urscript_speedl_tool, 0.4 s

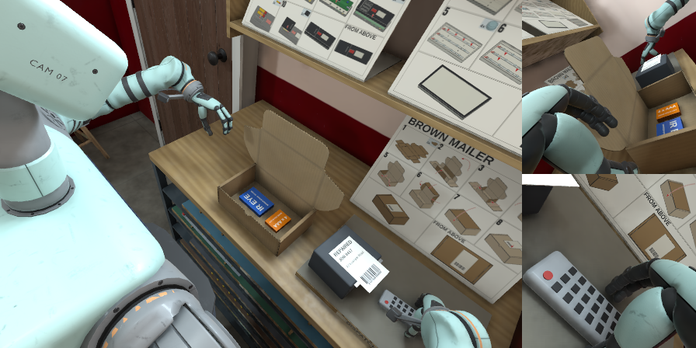R 386 651 204, 0 100 0, 65 0 76, 65, tips 13 0 104, 18 78 105, 3 78 105. L -86 518 654, 28 88 -39, -87 41 29, 40, tips 13 -13 104, 18 -65 105, 4 -66 106. Base. Camera 1536, 5 72 69, 100 -7 0

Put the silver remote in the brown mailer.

speedl(in_tool([0.000, 0.000, 0.000, 0.00, 0.00, 0.00]), a=5) # right
rq_move(135) # right
set_thumb([0.000, 0.038, 0.000]) # right
set_index([0.000, -0.036, -0.002]) # right
set_middle([0.000, -0.034, 0.000]) # right
speedl(in_tool([0.000, 0.000, 0.000, 0.00, 0.00, 0.00]), a=5) # left
rq_move(128) # left
set_thumb([0.000, 0.000, 0.000]) # left
set_index([0.000, 0.000, 0.000]) # left
set_middle([0.000, 0.000, 0.000]) # left
set_base([0.000, 0.000, 0.000])
